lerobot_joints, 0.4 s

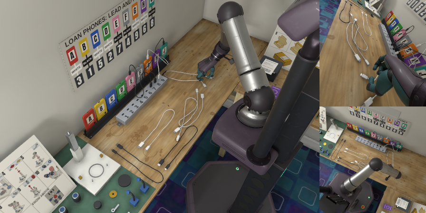R joints 25 56 -23 95 -119 -67 28, 437 -198 46, 0 0 -100, 38 93 0, 12, tips 18 28 106, 18 66 108, 7 44 74, -10 40 66, -22 39 60. Torso joints 684. Base. Camera -175 811 1168, 45 -47 -76, -72 -69 0
{"j1.pos": 24.7, "j2.pos": 55.8, "j3.pos": -22.9, "j4.pos": 95.0, "j5.pos": -118.6, "j6.pos": -66.6, "j7.pos": 27.8, "grip.pos": 12, "thumb_x.pos": 17.7, "thumb_y.pos": 28.3, "thumb_z.pos": 106.1, "index_x.pos": 17.7, "index_y.pos": 66.0, "index_z.pos": 107.7, "middle_x.pos": 6.6, "middle_y.pos": 43.8, "middle_z.pos": 74.0, "ring_x.pos": -10.1, "ring_y.pos": 40.2, "ring_z.pos": 65.8, "little_x.pos": -21.6, "little_y.pos": 38.8, "little_z.pos": 59.6, "t1.pos": 684.5, "forward.pos": 0.0, "left.pos": 0.0, "turn_left.pos": 0.0}

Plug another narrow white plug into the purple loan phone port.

{"j1.pos": 25.7, "j2.pos": 58.0, "j3.pos": -21.5, "j4.pos": 94.3, "j5.pos": -117.6, "j6.pos": -64.9, "j7.pos": 25.9, "grip.pos": 12, "thumb_x.pos": 17.4, "thumb_y.pos": 28.1, "thumb_z.pos": 106.4, "index_x.pos": 17.7, "index_y.pos": 65.9, "index_z.pos": 107.7, "middle_x.pos": 6.6, "middle_y.pos": 43.8, "middle_z.pos": 74.1, "ring_x.pos": -10.1, "ring_y.pos": 40.2, "ring_z.pos": 65.9, "little_x.pos": -21.4, "little_y.pos": 38.8, "little_z.pos": 59.6, "t1.pos": 685.2, "forward.pos": 0.0, "left.pos": 0.0, "turn_left.pos": 0.0}
